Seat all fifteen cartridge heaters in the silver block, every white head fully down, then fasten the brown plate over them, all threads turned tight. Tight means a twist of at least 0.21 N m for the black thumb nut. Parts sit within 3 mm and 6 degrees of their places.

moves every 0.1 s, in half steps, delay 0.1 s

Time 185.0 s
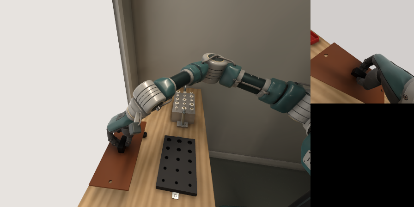C536 R466607337500600499401500514017t516530624i524561625m507562625r490542556l478542551e552561387

R556496569
R558496569
R558496569502502498500
R556496569
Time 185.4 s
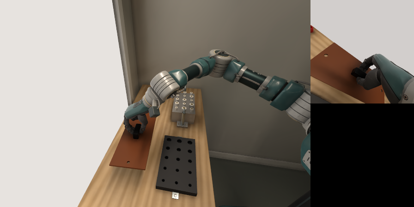C536 R479607354500600499401500516017t516530624i524561625m507562625r490542556l478542551e567562405

R555498567
R556496569500502500500
R556496569
R556496569
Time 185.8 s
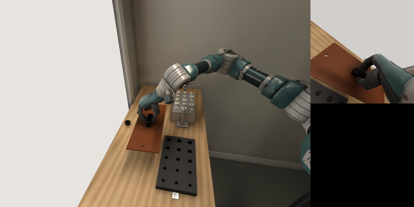C536 R491607370500600499401500517017t516530624i524561625m507562625r490542556l478542551e581565416

R556498569
R556498569500502498500
R558496569
R556496569
